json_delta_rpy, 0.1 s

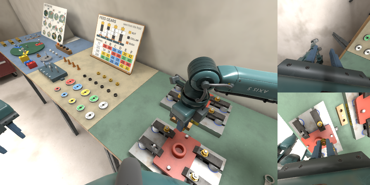R 355 -163 1018, 0 -1 -100, 58 -82 1, 16. L 319 355 1032, 0 0 -100, 86 -52 0, 41. Base. Camera 112 -5 1407, 72 -4 -69, -5 -100 0

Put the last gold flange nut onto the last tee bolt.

{"right": {"position": {"x": -7.3, "y": 22.2, "z": -0.6}, "rotation": {"roll": 0.1, "pitch": -0.2, "yaw": 6.5}, "grip": 0.07}}
